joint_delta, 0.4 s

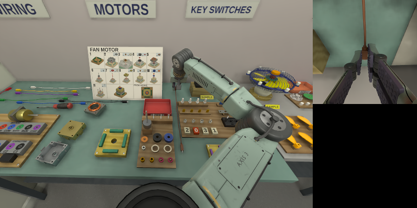R joints 57 94 -80 93 78 -79 40, 863 -104 63, 45 -2 -90, 6 100 0, 10. Torso joints 621. Base. Camera 239 2 505, 73 2 -69, 2 -100 0

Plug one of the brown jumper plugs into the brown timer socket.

R428571503413540376718490 T499 B500500500
